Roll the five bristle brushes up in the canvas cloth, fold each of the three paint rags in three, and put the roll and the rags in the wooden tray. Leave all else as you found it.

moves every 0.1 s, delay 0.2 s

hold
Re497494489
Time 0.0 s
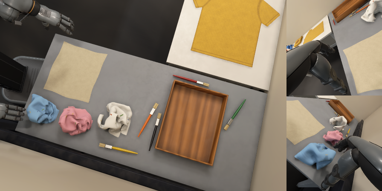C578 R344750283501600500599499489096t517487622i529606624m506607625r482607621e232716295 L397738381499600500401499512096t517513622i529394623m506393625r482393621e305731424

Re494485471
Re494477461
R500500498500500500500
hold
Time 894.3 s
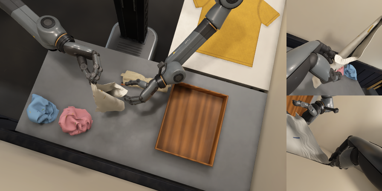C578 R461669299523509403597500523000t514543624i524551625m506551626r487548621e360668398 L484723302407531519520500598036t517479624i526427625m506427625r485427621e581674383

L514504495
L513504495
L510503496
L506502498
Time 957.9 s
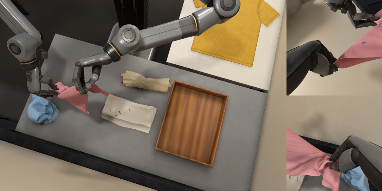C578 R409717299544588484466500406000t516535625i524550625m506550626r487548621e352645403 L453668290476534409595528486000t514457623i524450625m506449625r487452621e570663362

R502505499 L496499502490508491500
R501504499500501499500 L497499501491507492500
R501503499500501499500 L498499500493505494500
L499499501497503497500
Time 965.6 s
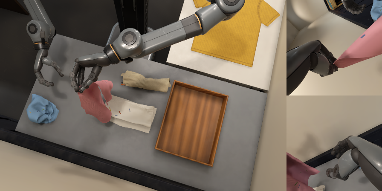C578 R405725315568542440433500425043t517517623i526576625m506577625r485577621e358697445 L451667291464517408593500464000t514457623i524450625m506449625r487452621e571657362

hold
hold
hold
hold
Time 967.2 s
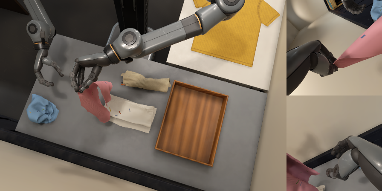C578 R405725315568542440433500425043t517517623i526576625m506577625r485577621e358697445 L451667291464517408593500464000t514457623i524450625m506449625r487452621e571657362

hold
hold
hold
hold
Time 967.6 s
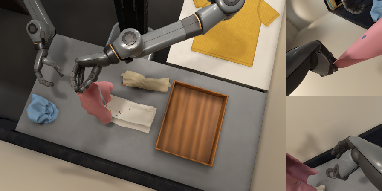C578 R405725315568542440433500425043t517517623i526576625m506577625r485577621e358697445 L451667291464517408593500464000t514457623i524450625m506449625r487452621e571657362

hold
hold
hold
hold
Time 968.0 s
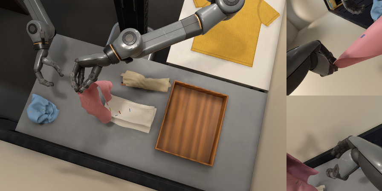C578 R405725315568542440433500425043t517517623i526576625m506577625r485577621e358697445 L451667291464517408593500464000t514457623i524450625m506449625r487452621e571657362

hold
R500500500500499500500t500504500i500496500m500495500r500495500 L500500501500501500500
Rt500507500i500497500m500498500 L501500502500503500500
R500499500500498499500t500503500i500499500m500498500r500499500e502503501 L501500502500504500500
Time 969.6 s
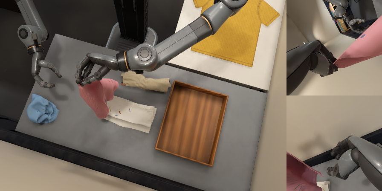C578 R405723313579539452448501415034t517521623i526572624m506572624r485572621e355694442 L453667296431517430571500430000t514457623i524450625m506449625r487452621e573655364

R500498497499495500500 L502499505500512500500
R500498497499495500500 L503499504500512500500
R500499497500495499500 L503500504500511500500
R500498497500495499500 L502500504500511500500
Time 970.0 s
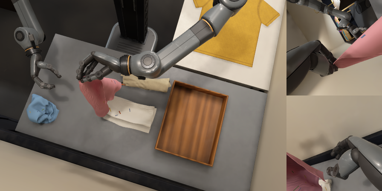C578 R406723312582538458454501411034t517521623i526572624m506572624r485572621e354691439 L453666299420517443558500419000t514457623i524450625m506449625r487452621e572654363

R500498498500495499500 L502500504500511500500
R500498498500495499500 L502499504500512500500
R500498498499495499500 L502499505500512500500
R500499498499495499500 L502499504500511500500
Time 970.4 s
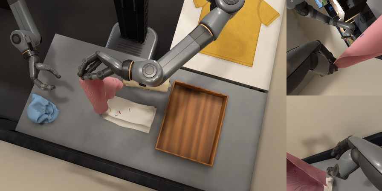C578 R406722311586536464461501408034t517521623i526572624m506572624r485572621e352689436 L454667302411517457543500410000t514457623i524450625m506449625r487452621e570654360

R500498497500495499500 L501500504500511500500
R500497497500495499500 L501500504500511500500
R500498498499495499500 L502500504500511499500
R500498498499495499500 L502499504500511499500
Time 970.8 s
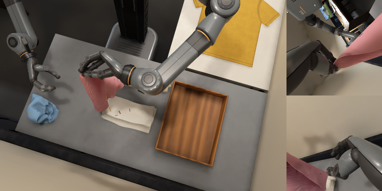C578 R406721310589535471469501405034t517521623i526572624m506572624r485572621e352687433 L454666304405517473527500404000t514457623i524450625m506449625r487452621e566655356

R500498497500495499500 L501499505501512500500
R500498497500495499500 L501499505500512500500
R500499497500495499500 L502500504500511500500
R501498498500495499500 L501500504500511500500
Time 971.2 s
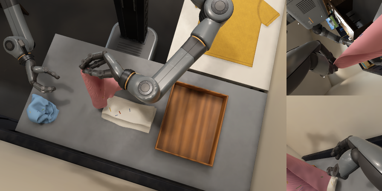C578 R406720309592533478476501403034t517521623i526572624m506572624r485572621e352685429 L455666307402517491510500400000t514457623i524450625m506449625r487452621e560656352

R501498498499496499500 L501500505500511500500
R500498498499496500500 L501499504500511500500
R500498498500496500500 L501500504500510500500
R500499498500497499500 L500499503500508500500
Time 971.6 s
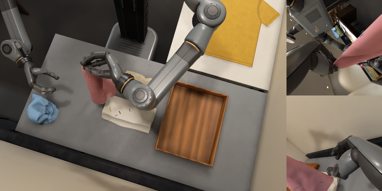C578 R407720309594532484483500401034t517521623i526572624m506572624r485572621e352684425 L456666309402517507493500400000t514458623i524450625m506449625r487452621e555656349

R500500499500497499500 L500500502500506499500
R500499499 L500500502500504499500
R500499500500499500500 L501500501500502500500
hold
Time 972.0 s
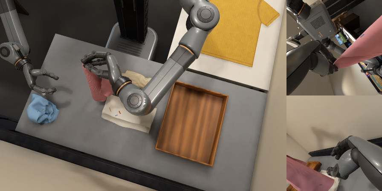C578 R407719308594531489488500401034t517521623i526572624m506572624r485572621e353683423 L456666311403518518482500402000t514458623i524451625m506449625r487452621e549657346

L500499501
hold
R500500500
hold
hold
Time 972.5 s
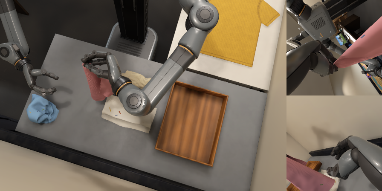C578 R407719308594531489489500401034t517521623i526572624m506572624r485572621e353683422 L456666311403517519480500402000t514458623i524451625m506449625r487452621e549657346

hold
hold
hold
hold
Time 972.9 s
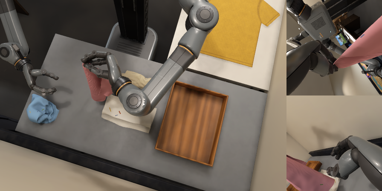C578 R407719308594531489488500401034t517521623i526572624m506572624r485572621e353683422 L456666311403517519480500402000t514458623i524451625m506449625r487452621e549657346

hold
hold
hold
hold
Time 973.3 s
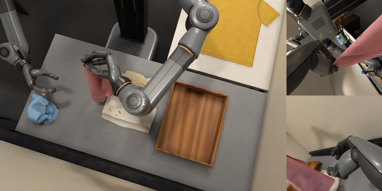C578 R407719308594531489488500401034t517521623i526572624m506572624r485572621e353683422 L456666311403517519480500402000t514458623i524451625m506449625r487452621e549657346

hold
hold
hold
hold
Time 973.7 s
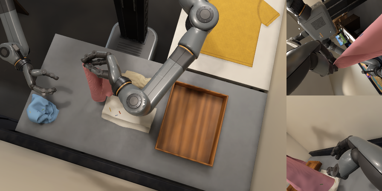C578 R407719308594531489488500401034t517521623i526572624m506572624r485572621e353683422 L456666311403517519480500402000t514458623i524451625m506449625r487452621e549657346

hold
hold
hold
hold
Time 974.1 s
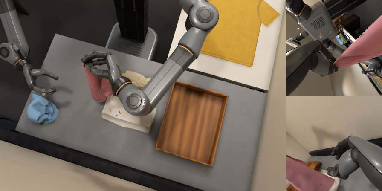C578 R407719308594531489488500401034t517521623i526572624m506572624r485572621e353683422 L456666311403517519480500402000t514458623i524451625m506449625r487452621e549657346

hold
hold
R507499497500498499500t500502500i500498500m500498500r500498500
R514498492500496499500t500506500
R524497487500494498500t500501500i500499500
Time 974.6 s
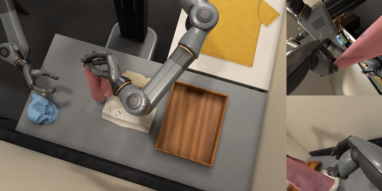C578 R407719308594531489488500401034t517521623i526572624m506572624r485572621e353683422 L456666311403517519480500402000t514458623i524451625m506449625r487452621e549657346

R530497483500492498500t500505500i500498500m500498500
R534497481500491498500t500498500i500499500m500500501
R535496481500491497500m500501500
R535496482500491497500m500501500
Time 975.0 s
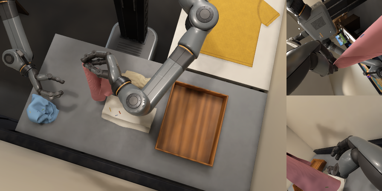C578 R416718303596528498498501400029t517525623i526570624m506570624r485571621e357684413 L456666311403518519480500402000t514458623i524451625m506449625r487452621e549657346

R534496482500491497500
R534496481500491497500
R533497482500491498500
R527497486500493499500
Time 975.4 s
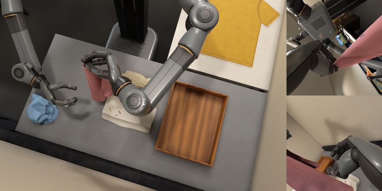C578 R432716296596524512512500401030t517523623i526570624m506570625r485571621e369684398 L456666311403518519481500402000t514458623i524451625m506449625r487452621e549657346

R518498491500496499500
R508498496500498499500
hold
hold
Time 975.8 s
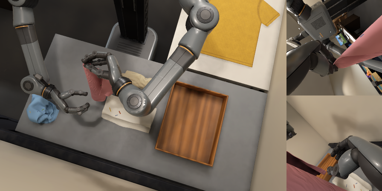C578 R444715290595521522523500403030t517523623i526570624m506570625r485570621e383683387 L456666311403517519481500402000t514458623i524451625m506449625r487452621e549657346

hold
hold
hold
hold
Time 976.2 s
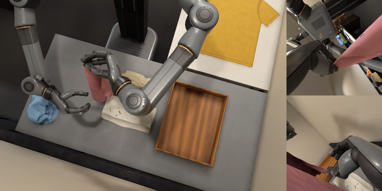C578 R444715290595521523523500403030t517523623i526570624m506570625r485570621e385683386 L456666311403518519480500402000t514458623i524451625m506449625r487452621e549657346

hold
hold
R500500500
hold
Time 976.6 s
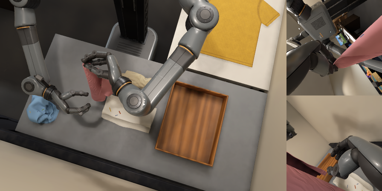C578 R444715290595521523523500403030t517523623i526570624m506570625r485570621e384683386 L456666311403517519480500402000t514458623i524451625m506449625r487452621e549657346

hold
hold
hold
hold
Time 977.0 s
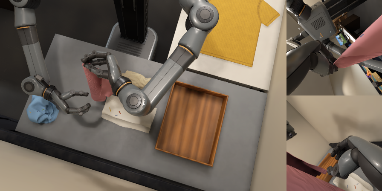C578 R444715289595521523523500403030t517523623i526570624m506570625r485570621e385683386 L456666311403517519480500402000t514458623i524451625m506449625r487452621e549657346

hold
hold
hold
hold
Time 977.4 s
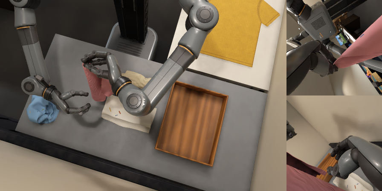C578 R444715289595521523523500403030t517523623i526570624m506570625r485570621e385683386 L456666311403517519480500402000t514458623i524451625m506449625r487452621e549657346

hold
hold
hold
R503501501
R508502502
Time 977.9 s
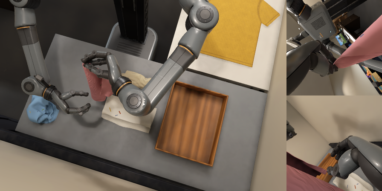C578 R444715289595521523523500403030t517523623i526570624m506570625r485570621e385683386 L456666311403517519480500402000t514458623i524451625m506449625r487452621e549657346

R513503504500500501500
R516503506
R518503506500500501500
R519504506499500501500
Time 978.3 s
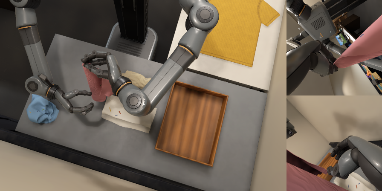C578 R448716291595522523523500403030t517523623i526570624m506570625r485570621e384684387 L456666311403517519480500402000t514458623i524451625m506449625r487452621e549657346

R519504506499500502500
R519504506
R514503504
R509502503
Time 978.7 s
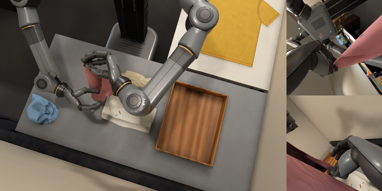C578 R456718293594524523523500403030t517523623i526570624m506570625r485570621e384685388 L456666311403517519480500402000t514458623i524451625m506449625r487452621e549657346

R505500502
hold
R499500500
hold
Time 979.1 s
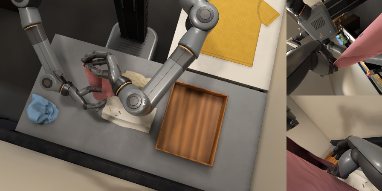C578 R460718294594524523523500403030t517523623i526570624m506570625r485570621e384686389 L456666311403517519480500402000t514458623i524451625m506449625r487452621e549657346

hold
hold
hold
hold
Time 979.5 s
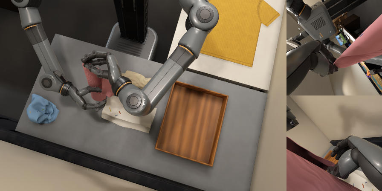C578 R460719294594524523523500403030t517523623i526570624m506570625r485570621e384686389 L456666311403517519480500402000t514458623i524451625m506449625r487452621e549657346

hold
hold
hold
hold
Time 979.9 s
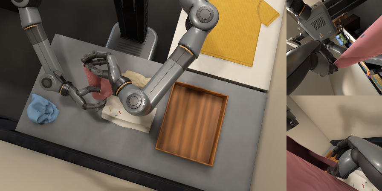C578 R460719294594524523523500403030t517523623i526570624m506570625r485570621e384686389 L456666311403517519480500402000t514458623i524451625m506449625r487452621e549657346

hold
hold
hold
hold
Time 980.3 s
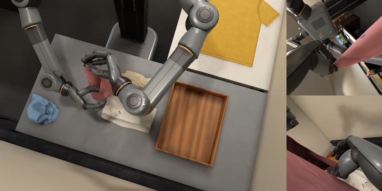C578 R460719294594524523523500403030t517523623i526570624m506570625r485570621e384686389 L456666311403517519480500402000t514458623i524451625m506449625r487452621e549657346

Rt500504500i500496500m500495500r500496500
hold
Ri500496500m500495500r500496500
Rt500503500i500496500m500495500r500496500
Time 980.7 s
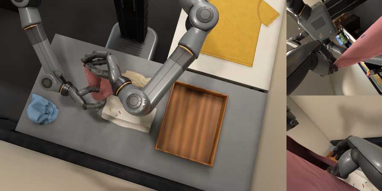C578 R460719294594524523523500403026t517525623i525568624m506568625r485569621e384686389 L456666311403517519480500402000t514458623i524451625m506449625r487452621e549657346

Rt500503500i500496500m500495500r500496500
Ri500496500m500495500r500496500
Rt500503500i500496500m500495500r500496500
Rt500503500i500496500m500495500r500496500
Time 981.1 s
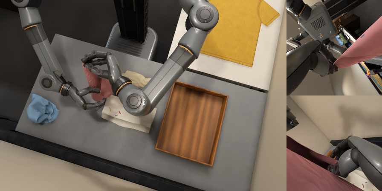C578 R460719294594524523523500403017t517529623i525563624m506562625r486564621e384686389 L456666311403517519480500402000t514458623i524451625m506449625r487452621e549657346

Rt500503500i500496500m500495500r500496500
Rt500504500i500496500m500495500r500496500
Ri500496500m500495500r500496500
Rt500504500i500496500m500494500r500496500
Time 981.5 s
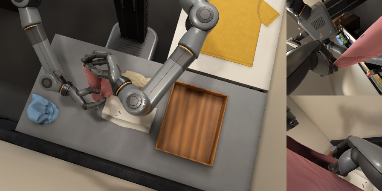C578 R460719294594524523523500403008t517532623i525558624m506556625r486559621e384686389 L456666311403517519480500402000t514458623i524451625m506449625r487452621e549657346

Rt500504500i500495500m500494499r500496500
Rt500504500i500495500r500496500
Rt500504501i500495500r500496500
Rt500505500i500495499m500498500r500495500
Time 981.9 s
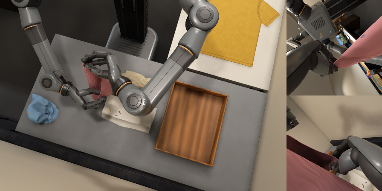C578 R460719294594524523523500403000t517536623i524553625m506549625r487554621e384686389 L456666311403517519480500402000t514458623i524451625m506449625r487452621e549657346

Rt500507500r500495500
Rt500507498m500498499
Rt501517494i499490496m500495497
Rt503527489i499484493m500491495
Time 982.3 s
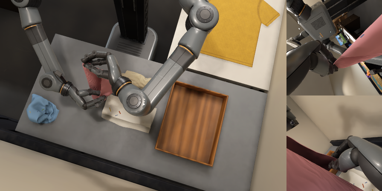C578 R460719294594524523523500403000t517537625i524552625m506549626r487548621e384686389 L456666311403517519480500402000t514458623i524451625m506449625r487452621e549657346

Rt504531487i498482492m500490495
R501500501t504530487
hold
hold
R500500501
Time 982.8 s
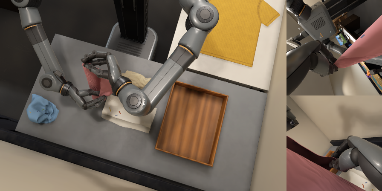C578 R460719294594524523523500403000t516539624i524551625m506549625r487547621e384686389 L456666311403517519480500402000t514458623i524451625m506449625r487452621e549657346

hold
hold
hold
R501500501
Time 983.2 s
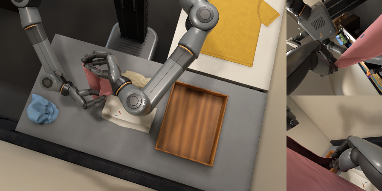C578 R460719295594524523523500403000t516539624i524551625m506549625r487547621e384686389 L456666311403517519480500402000t514458623i524451625m506449625r487452621e549657346

hold
hold
R500499501
hold
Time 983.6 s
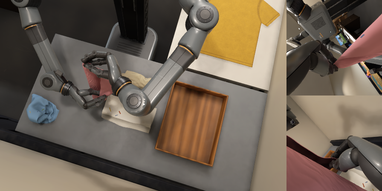C578 R460719295594524523523500403000t516539624i524551625m506549625r487547621e384686389 L456666311403517519480500402000t514458623i524451625m506449625r487452621e549657346

R500500501
hold
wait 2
R500499500500500501500 L500500500498502500500
L500500500495503501500
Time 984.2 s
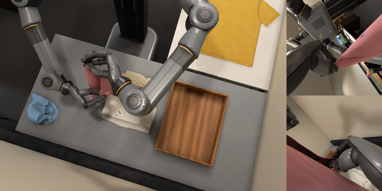C578 R460719295594524523523500403000t516539624i524551625m506549625r487547621e383686389 L456666311403517519480500402000t514458623i524451625m506449625r487452621e549657346

R499498499 L499500500491504501500
R498497499 L500499500488505501500
R498496499 L500499500487506501500
R498497500 L500500500487506501500
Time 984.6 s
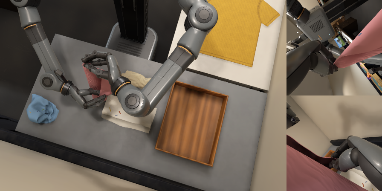C578 R460718295594525523523500403000t516539624i524551625m506549625r487547621e383686389 L456666311404518522477492403000t514458623i524451625m506449625r487452621e548656345

R498497499500500501500 L500500500487506501500
R498497499 L500499500487505501500
R499496499 L500499500486506501500
R499497500 L500499500487506501500
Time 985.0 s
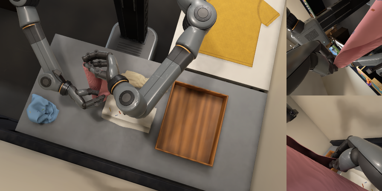C578 R459717295594525523523500403000t516539624i524551625m506549625r487547621e382685389 L456667311406521526469473409000t514458623i524451625m506449625r487452621e546653344

R498497500 L500499500487506501500
R498497499 L500499500487506501500
R498496499499501501500 L500500499487507501500
R497496499 L500500499488508501500
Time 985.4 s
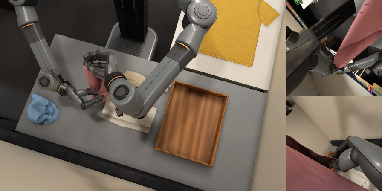C578 R458716294594525523523500403000t516539624i524551625m506549625r487547621e382684389 L456666311408525530462455419000t514458623i524451625m506449625r487452621e545650343

R496497500500501501500 L500499500488508501500
R496497500500501501500 L500499500488508501500e500491499
R497497500500501501500 L500498500488508501500
R497497499 L500499500488507501500
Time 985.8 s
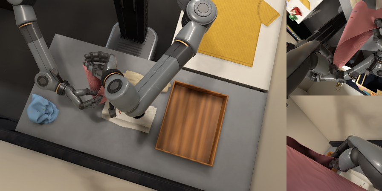C578 R457714294594527521522500402000t516539624i524551625m506549625r487547621e380683389 L456667311411529535454440434000t514457623i524451625m506449625r487452621e544647343

R497497499500501501500 L501499499488507501500
R497497499 L501499499488508501500
R496497500500501501500 L500499500488509501500
R496497500499501501500 L500499500488508501500
